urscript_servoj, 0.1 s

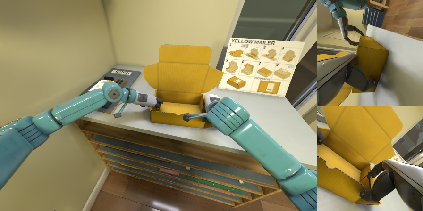R joints 59 19 -54 118 5 -102 59, 546 -80 955, 30 -2 -95, 95 -6 30, 49, tips 15 16 124, 21 72 125, 3 88 125. L joints 58 47 -53 100 79 -41 -60, 589 151 905, 60 -13 -79, -5 98 -20, 11, tips 15 -35 123, 22 -60 124, 4 -61 124. Torso joints 254. Base. Head 14 43. Camera 166 20 1315, 71 18 -68, 25 -97 0
servoj([1.0260, 0.3292, -0.9418, 2.0588, 0.0829, -1.7801, 1.0237]) # right
rq_move(124) # right
set_thumb([0.015, 0.016, 0.124]) # right
set_index([0.021, 0.072, 0.125]) # right
set_middle([0.003, 0.088, 0.125]) # right
servoj([1.0142, 0.8255, -0.9181, 1.7510, 1.3866, -0.7103, -1.0495]) # left
rq_move(226) # left
set_thumb([0.015, -0.035, 0.123]) # left
set_index([0.022, -0.060, 0.124]) # left
set_middle([0.004, -0.061, 0.124]) # left
set_torso([0.254])
set_base([0.000, 0.000, 0.0000])
set_head([0.2514, 0.7484])

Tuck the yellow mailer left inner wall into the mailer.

servoj([1.0241, 0.3296, -0.9378, 2.0458, 0.0994, -1.7769, 1.0186]) # right
rq_move(164) # right
set_thumb([0.015, 0.017, 0.124]) # right
set_index([0.021, 0.073, 0.125]) # right
set_middle([0.004, 0.081, 0.125]) # right
servoj([1.0271, 0.8181, -0.9226, 1.7449, 1.3827, -0.7309, -1.0534]) # left
rq_move(211) # left
set_thumb([0.015, -0.032, 0.123]) # left
set_index([0.022, -0.063, 0.124]) # left
set_middle([0.004, -0.064, 0.124]) # left
set_torso([0.253])
set_base([0.000, 0.000, 0.0001])
